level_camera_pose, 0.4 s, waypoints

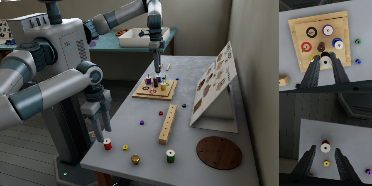R -188 503 575, 0 100 0, 33 0 94, 52. L 62 447 1037, 1 100 0, 32 0 95, 28. Base. Camera 583, -5 50 86, 100 10 0
R453626394500600500533500594052 L515612509501600500532500595028 B500500500

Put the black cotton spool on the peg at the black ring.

L496613505500600500532500595024
